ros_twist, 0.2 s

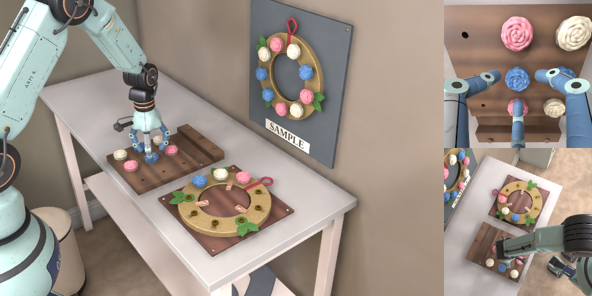R 337 308 35, 0 0 -100, 18 98 0, 57, tips 0 -36 147, 32 18 147, -32 19 146. Base. Camera 253 -860 790, 22 81 -55, 96 -27 -2

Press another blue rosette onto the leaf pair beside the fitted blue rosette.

twist: {linear: {x: 0.002, y: -0.002, z: -0.050}, angular: {x: 0.00, y: 0.00, z: 0.04}}
gripper: {position: 0.048}
thumb: {thumb_x: 0.000, thumb_y: 0.006, thumb_z: 0.000}
index: {index_x: 0.000, index_y: 0.000, index_z: 0.000}
middle: {middle_x: 0.000, middle_y: 0.000, middle_z: 0.000}
cmd_vel: {linear: {x: 0.000, y: 0.000}, angular: {z: 0.00}}
